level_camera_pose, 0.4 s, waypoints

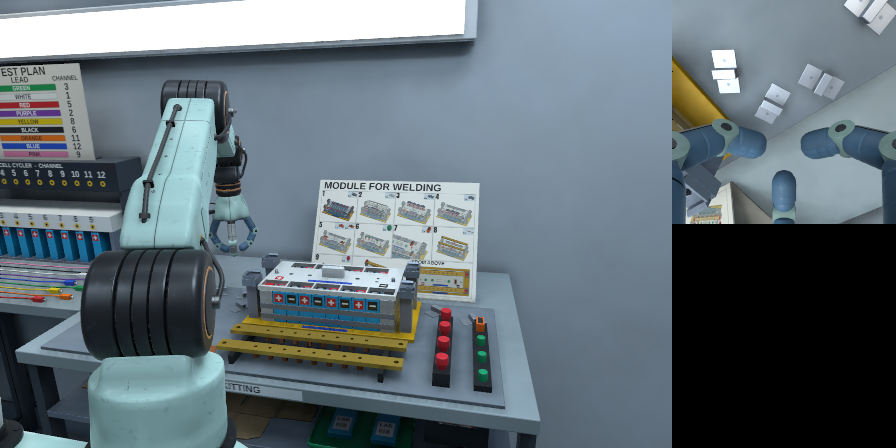R -264 403 1141, 0 100 0, -19 0 98, 28, tips 0 -22 133, 19 11 133, -19 11 133. Base. Camera 526, -1 28 96, 100 3 0
R434601535500600500481500598028t500500500i500500500m500500500 B500500500

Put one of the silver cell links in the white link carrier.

R421619541500600499473501596028i500501500
